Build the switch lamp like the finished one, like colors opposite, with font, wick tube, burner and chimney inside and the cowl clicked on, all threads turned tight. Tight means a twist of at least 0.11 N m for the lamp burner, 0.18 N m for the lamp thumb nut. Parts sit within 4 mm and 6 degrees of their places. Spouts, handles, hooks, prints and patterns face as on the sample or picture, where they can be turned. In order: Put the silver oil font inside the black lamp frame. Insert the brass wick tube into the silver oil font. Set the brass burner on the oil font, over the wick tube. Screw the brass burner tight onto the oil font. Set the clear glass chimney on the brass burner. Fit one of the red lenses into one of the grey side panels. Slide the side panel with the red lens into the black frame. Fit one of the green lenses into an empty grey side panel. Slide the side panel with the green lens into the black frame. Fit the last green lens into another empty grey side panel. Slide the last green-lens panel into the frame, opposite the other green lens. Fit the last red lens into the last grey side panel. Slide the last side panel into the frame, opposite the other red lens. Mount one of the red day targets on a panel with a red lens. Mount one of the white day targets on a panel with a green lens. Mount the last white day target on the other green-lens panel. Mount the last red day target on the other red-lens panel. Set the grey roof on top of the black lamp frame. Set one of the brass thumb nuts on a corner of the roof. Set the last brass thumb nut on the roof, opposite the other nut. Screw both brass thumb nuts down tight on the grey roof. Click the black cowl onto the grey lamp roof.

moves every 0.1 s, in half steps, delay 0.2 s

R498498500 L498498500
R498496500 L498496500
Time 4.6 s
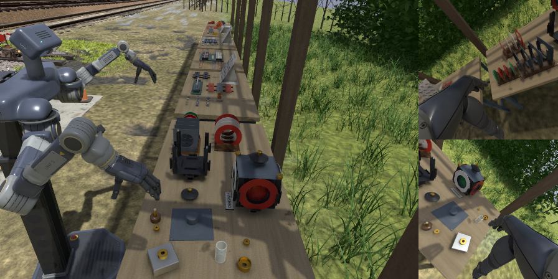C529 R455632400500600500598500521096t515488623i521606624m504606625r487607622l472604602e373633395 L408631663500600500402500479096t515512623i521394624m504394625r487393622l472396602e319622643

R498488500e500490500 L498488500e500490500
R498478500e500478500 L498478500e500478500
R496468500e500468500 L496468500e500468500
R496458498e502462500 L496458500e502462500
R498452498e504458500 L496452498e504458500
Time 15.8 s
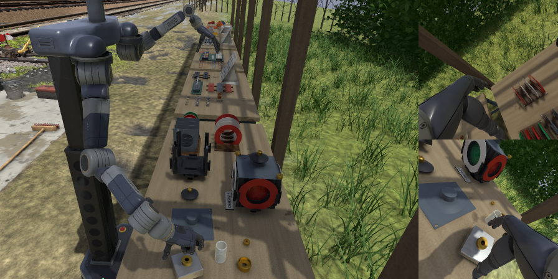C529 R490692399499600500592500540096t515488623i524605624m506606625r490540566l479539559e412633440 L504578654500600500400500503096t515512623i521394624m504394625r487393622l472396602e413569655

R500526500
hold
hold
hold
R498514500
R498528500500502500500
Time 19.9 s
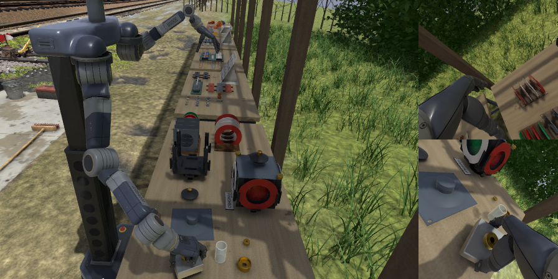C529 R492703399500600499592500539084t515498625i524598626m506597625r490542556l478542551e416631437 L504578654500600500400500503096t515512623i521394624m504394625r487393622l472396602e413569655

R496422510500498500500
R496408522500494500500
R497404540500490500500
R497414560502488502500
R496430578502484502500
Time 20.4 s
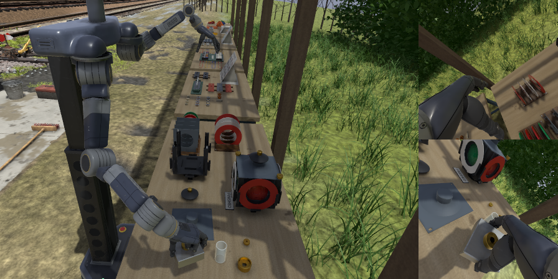C529 R492687401501600499591500541084t515498625i524598626m506597625r490542556l478542551e413633439 L504578654500600500400500503096t515512623i521394624m504394625r487393622l472396602e413569655

R496446592500478500500
R496460600500476500500e489514530
R496470604502476500500e489514530
R494476604502476500500e493512534
R494478604502476500500e497512534
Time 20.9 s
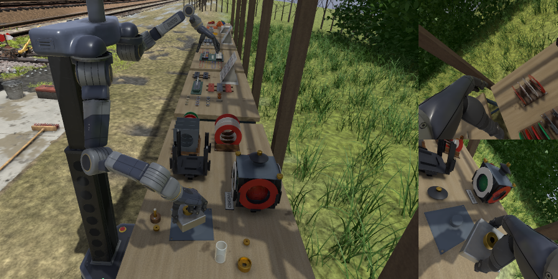C529 R491670423500600499583501556084t515498625i524598626m506597625r490542556l478542551e410637447 L504578654500600500400500503096t515512623i521394624m504394625r487393622l472396602e413569655

R496478604502476500500e499510530
R496478606500476500500e500508524
R496476604500476500500
R496476604502476500500
R494478604502476500500
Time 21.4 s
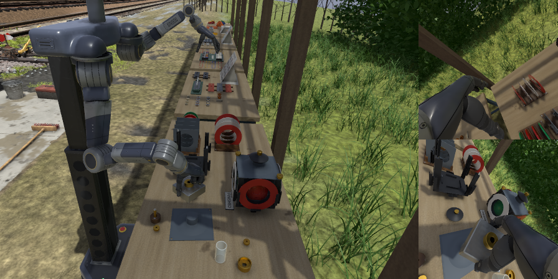C529 R490664452500600499569501573084t515498625i524598626m506597625r490542556l478542551e408640456 L504578654500600500400500503096t515512623i521394624m504394625r487393622l472396602e413569655

R494478604500476500500
R494476602500476500500
R496476602502476500500
R496478604502476500500
R496478604502476500500
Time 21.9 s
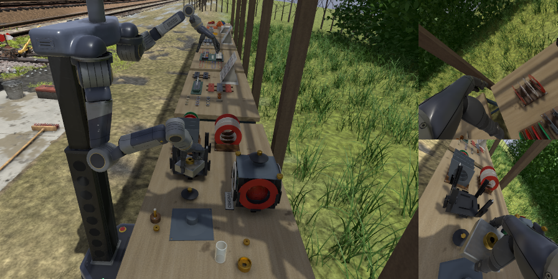C529 R489658481500600499550501587084t515498625i524598626m506597625r490542556l478542551e411640458 L504579655500600500400500503096t515512623i521394624m504394625r487393622l472396602e413569655

R494476602502476500500e555484473
R494478602502476500500e565478475
R496480602500476498500e574476487
R496484604502476498500e578476502
R496498602502478500500e572478513
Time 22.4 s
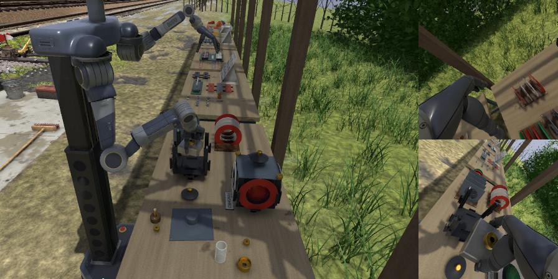C529 R489653510500600499529501596084t515498625i524598626m506597625r490542556l478542551e424637452 L504578655500600500400500503096t515512623i521394624m504394625r487393622l472396602e413569655

R496520596502478500500t504546495i498479502r500501500e560482523
R496550578502482500500e531492527
R497576556502488498500e506502524
R497594530502492498500
R498602510
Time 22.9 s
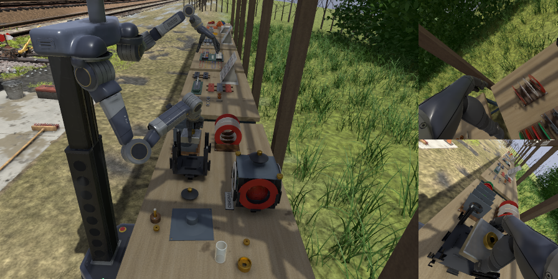C529 R488657537499600499508501600084t516499625i524599626m506597625r490543556l478542551e441632457 L504579655500600500400500503096t515512623i521394624m504394625r487393622l472396602e413569655

R498604500
R498598496
R498576496
R500552496t501546495
R500524496
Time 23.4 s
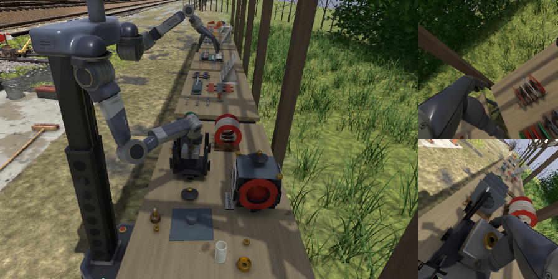C529 R488684541500600500505501600084t517499625i523599625m506597625r490543556l478542551e435635461 L504578654500600500400500503096t515512623i521394624m504394625r487393622l472396602e413569655

hold
R496496498
hold
hold
R498498498
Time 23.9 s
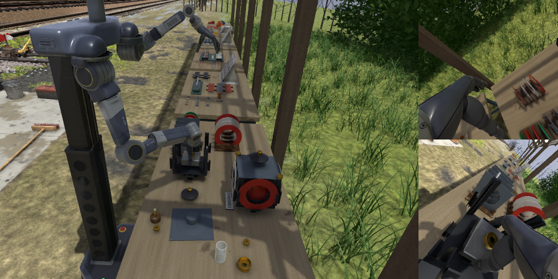C529 R488691541500600500505500600084t516499625i523599625m506598625r490543556l478542551e434636462 L504579655500600500400500503096t515512623i521394624m504394625r487393622l472396602e413569655

R498500498t500546495i500478502
R500504498500498498500
R500508496498496498500
R500508496
R498508498
R498508498
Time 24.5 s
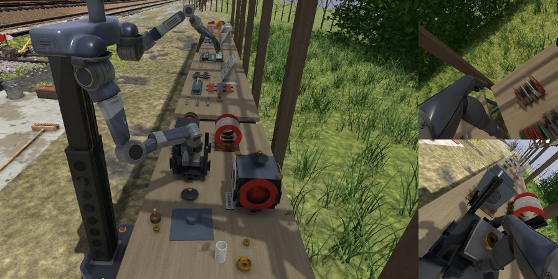C529 R488692541501600499503501600084t514499625i524598626m506598625r490543556l478542551e434636462 L504579655500600500400500503096t515512623i521394624m504394625r487393622l472396602e413569655

R498510498
R498510498
R498508498t503546495i498479502
R498506498
hold
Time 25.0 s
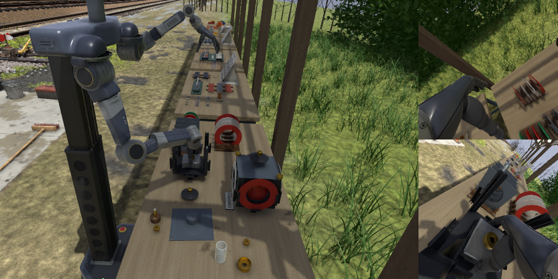C529 R488695541501600499503501600084t514499625i524598626m506598625r490543556l478542551e435636462 L504578655500600500400500503096t515512623i521394624m504394625r487393622l472396602e413569655

hold
Rt502530500i499486502m499484500
Rt500507501i500497501m500496501
R498502498t500499500i500501500m500501500
Rt500498500i500502500m500502500
Rt500498500i500503500m500504500
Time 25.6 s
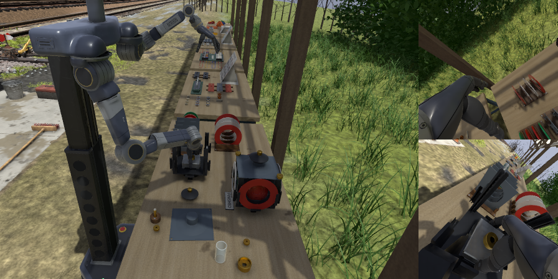C529 R488696541501600500503500600086t515497625i524599625m506598625r490543556l478542551e434636462 L504579655500600500400500503096t515512623i521394624m504394625r487393622l472396602e413569655

Rt500496499i500504499m500505500r500500501l500500501
Rt500493499i500504499m500507500r500498503l501498503
Rt500493498r500497504l500499503
Rt500496499m500502500r500498506l501498505
Rt500499500i499501500r500500504l500499503
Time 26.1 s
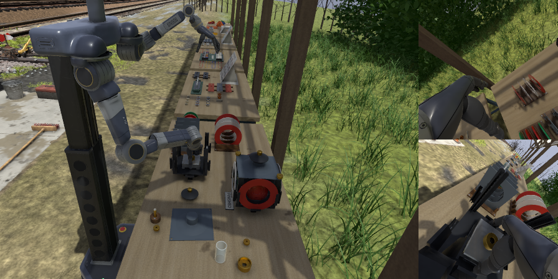C529 R488696541501600499503501600096t515491624i524605625m506604625r490542557l478541552e435636462 L504579655500600500400500503096t515512623i521394624m504394625r487393622l472396602e413569655

R498490498r500500503
R498480498i500499500r500500502l500500502
R498472498r500500502l501500502
R498470498r500500502
R498478498r500500502l501500502
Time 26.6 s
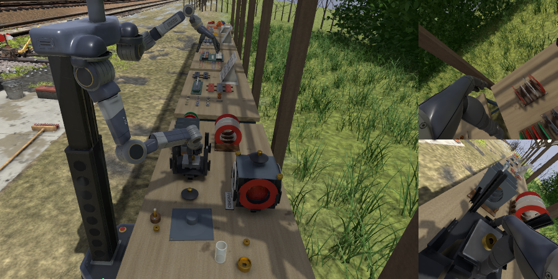C529 R488694541501600499503501600096t515487623i523605625m506606625r490540563l478539557e435636462 L504579655500600500400500503096t515512623i521394624m504394625r487393622l472396602e413569655

hold
hold
hold
R498474498t500508502i500494500m500492500e510496492
R498446498500498500500t500512502i500491500m500488500
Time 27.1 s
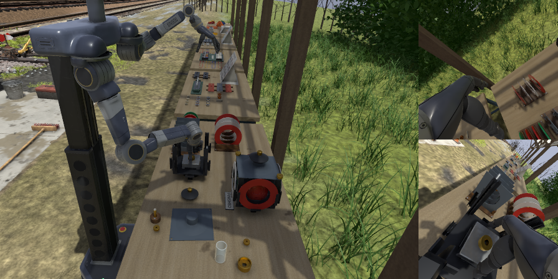C529 R488690541501600499503501600096t515487623i524601626m506606625r490540566l479539560e435636462 L504579655500600500400500503096t515512623i521394624m504394625r487393622l472396602e413569655

R498418498t500511501m500489500
R496400496500496500500t500511500i500492499m500488500
R492392484500494500500t500510500i500490500m500488500
R487396468500490500500t500510500i500489500m500488500
R477416444500488502500t500511500i500489500m500488500e507488470
